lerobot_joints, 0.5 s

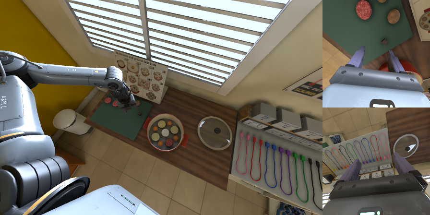R joints -10 135 5 103 -69 41 117, 413 -490 1196, 0 0 -100, 0 100 0, 94. L joints 105 65 -126 118 -67 -5 9, 384 351 915, 0 0 -100, 75 -66 0, 63. Torso joints 765. Base. Head 29 64. Camera 214 30 1557, 38 21 -90, 48 -88 0
{"right_j1.pos": -10.2, "right_j2.pos": 134.6, "right_j3.pos": 5.0, "right_j4.pos": 102.7, "right_j5.pos": -69.5, "right_j6.pos": 40.5, "right_j7.pos": 116.6, "right_grip.pos": 100, "left_j1.pos": 104.8, "left_j2.pos": 64.9, "left_j3.pos": -125.9, "left_j4.pos": 118.1, "left_j5.pos": -67.2, "left_j6.pos": -4.6, "left_j7.pos": 8.7, "left_grip.pos": 67, "t1.pos": 765.4, "forward.pos": 0.0, "left.pos": 0.0, "turn_left.pos": 0.0, "pan.pos": 28.6, "tilt.pos": 64.0}

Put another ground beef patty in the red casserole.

{"right_j1.pos": -10.2, "right_j2.pos": 134.7, "right_j3.pos": 5.0, "right_j4.pos": 102.7, "right_j5.pos": -69.5, "right_j6.pos": 40.6, "right_j7.pos": 116.6, "right_grip.pos": 100, "left_j1.pos": 95.3, "left_j2.pos": 71.9, "left_j3.pos": -121.6, "left_j4.pos": 102.4, "left_j5.pos": -63.7, "left_j6.pos": -4.0, "left_j7.pos": -12.4, "left_grip.pos": 67, "t1.pos": 765.0, "forward.pos": 0.0, "left.pos": -0.2, "turn_left.pos": 0.0, "pan.pos": 28.6, "tilt.pos": 64.0}
